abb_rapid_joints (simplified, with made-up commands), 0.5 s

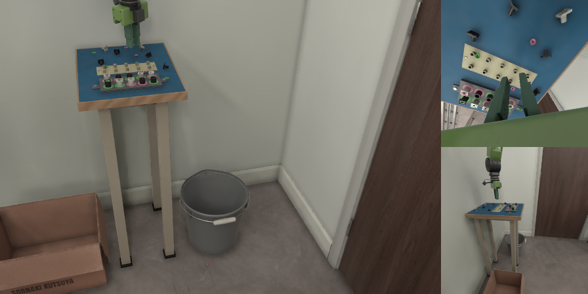R joints 0 63 86 0 32 -84, 973 2 865, -1 0 -100, 99 -11 -1, 20. Torso joints 816. Camera -46 -848 1401, 73 37 -58, 47 -88 4
MoveAbsJ [-0.1,62.5,85.7,0.2,32.2,-83.5], v10, fine, tool0;
g_MoveTo 20.0;
Set_torso [815.6];

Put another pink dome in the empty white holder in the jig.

MoveAbsJ [-2.4,68.7,74.2,0.2,37.3,-94.1], v200, fine, tool0;
